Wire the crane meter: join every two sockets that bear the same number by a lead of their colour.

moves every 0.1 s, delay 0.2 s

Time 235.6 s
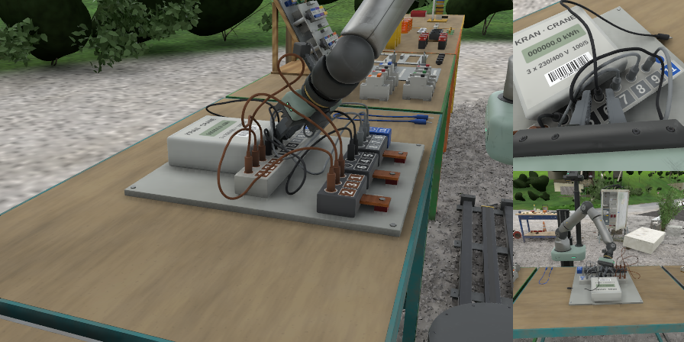C521 R511577503454571553575499566021e594470499

R507464492500499499500
R506452493500498498500
R505443495501498496500
R504440495501496493500
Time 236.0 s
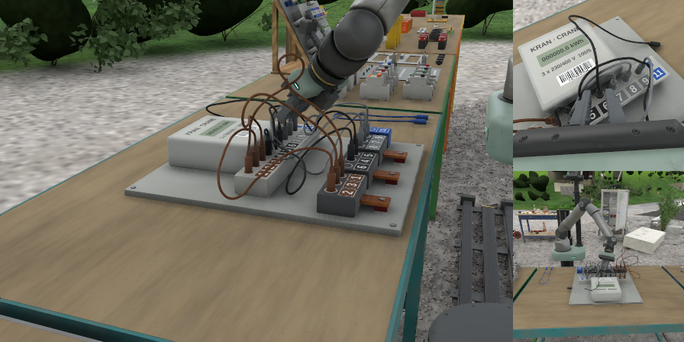C521 R514565500454571553574498567021e599464501

R504443499502493489500
R503448504503489484500
R502460514503485479500
R501475527502481475500
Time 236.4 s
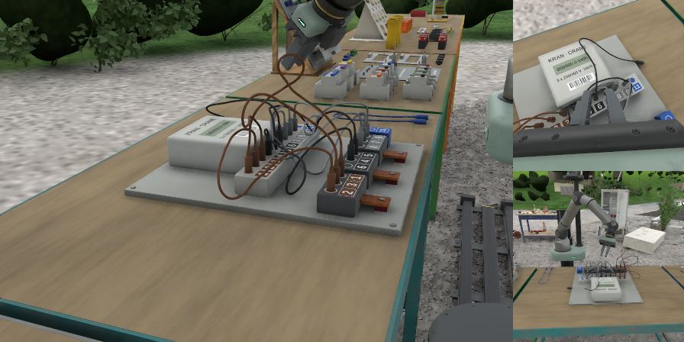C521 R516539499459576551567487573021e607453511

R499491538501478473500
R497505546500477473500
R496514552499476474500
R496519556497474474500
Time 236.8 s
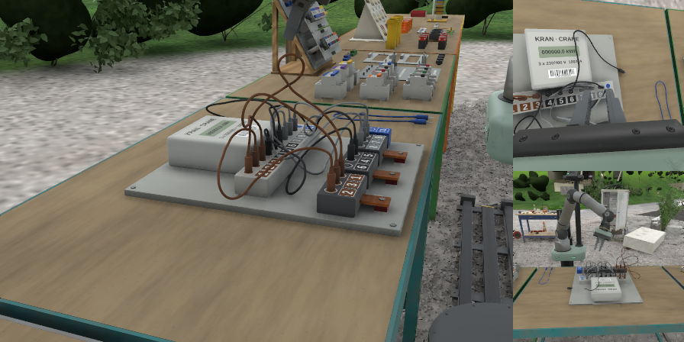C521 R515530512476587544533465588021e607449522

R497522557495473474500
R497523557493472475500e476515538
R497527552492472476500
R498534545490473478500
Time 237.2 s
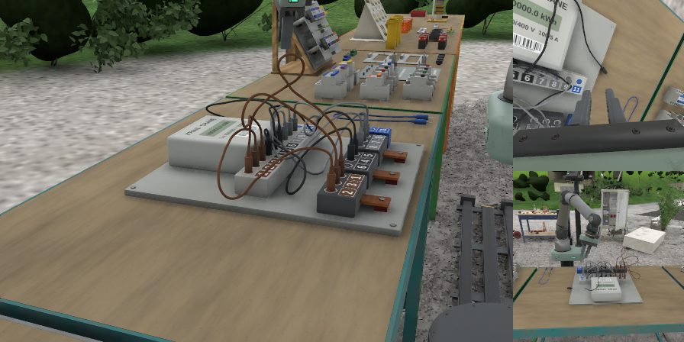C521 R513539537497594534482466592021e599452536

R500544532490476481500
R501552522492481486500
R502555511494486491500
R502552505496492495500
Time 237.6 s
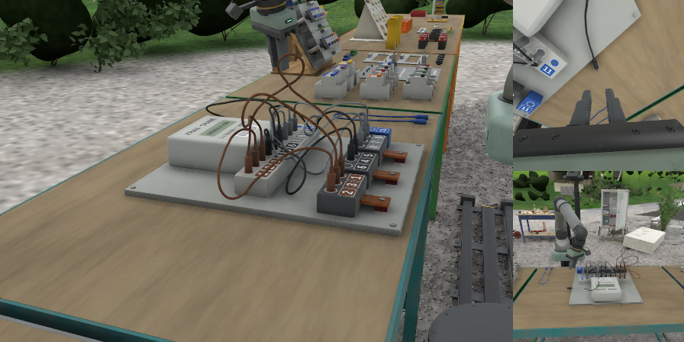C521 R512553553515596524444489582021e587462551

R502542502498496497500
R501528501
R500515500
R500505500
